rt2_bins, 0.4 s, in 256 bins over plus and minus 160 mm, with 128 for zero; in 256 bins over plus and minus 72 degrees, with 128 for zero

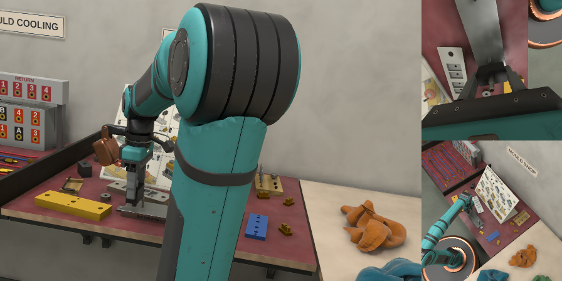R 347 303 64, 0 0 -100, -94 -33 0, 58. Base. Camera -396 -253 444, 87 42 -24, 46 -88 11

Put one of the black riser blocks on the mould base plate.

0 128 128 120 128 128 128 145 128 128 128
